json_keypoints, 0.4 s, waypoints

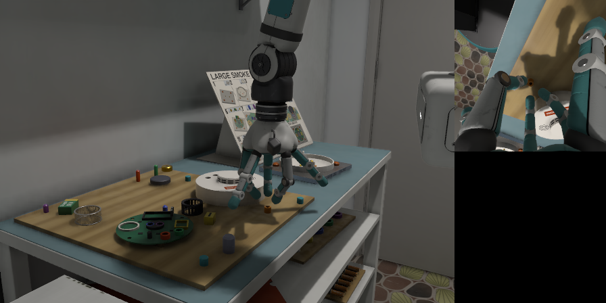R 416 -104 50, 0 0 -100, 83 -55 0, 30, tips 0 -22 146, 111 -36 131, 14 19 147, -14 19 147, -113 -37 129. Base. Camera 187 655 326, 38 -90 -23, -92 -39 0
{"arm": {"points": [415.7, -104.2, 170.2, 395.1, -90.4, 50.1, 437.0, -118.0, 50.2], "thumb": [0.0, -21.8, 146.4], "index": [110.5, -35.8, 131.4], "middle": [13.6, 19.1, 146.9], "ring": [-14.3, 19.3, 146.8], "little": [-112.8, -36.9, 129.0]}, "base": [0.0, 0.0, 0.000]}

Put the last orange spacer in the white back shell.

{"arm": {"points": [417.7, -105.1, 169.4, 399.8, -93.3, 49.4, 436.2, -117.2, 49.5], "thumb": [0.0, -19.0, 145.4], "index": [112.5, -36.8, 129.4], "middle": [11.4, 15.8, 145.9], "ring": [-12.0, 16.0, 146.2], "little": [-112.3, -35.9, 129.6]}}
